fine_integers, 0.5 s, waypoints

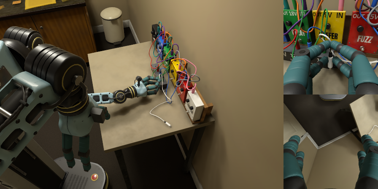R 412 -32 444, 0 0 -100, 0 100 0, 112, tips 19 -66 131, 19 66 131, -19 66 131, -19 -66 131. L 482 500 67, 75 66 -9, 66 -75 0, 0, tips 19 6 131, 19 -7 131, -19 -11 131, -19 10 131. Base. Camera 600 -224 888, -17 60 -78, 97 23 -4
41241,-3194,44440,-10,-31382,14,11170,1861,-6586,13115,1857,6571,13121,-1857,6571,13121,-1857,-6571,13121,48154,49983,6651,-18920,-7159,-17351,0,1885,566,13075,1857,-675,13135,-1857,-1119,13136,-1857,991,13128,0,0,0

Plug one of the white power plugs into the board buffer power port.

41075,-3091,44502,-4,-31398,15,11170,1861,-6583,13116,1857,6567,13123,-1857,6567,13122,-1857,-6567,13122,48113,51261,14738,-19849,-4093,-20190,0,1885,-828,12278,1857,1622,11736,-1857,1263,11838,-1857,-1408,11827,-24,-9,0
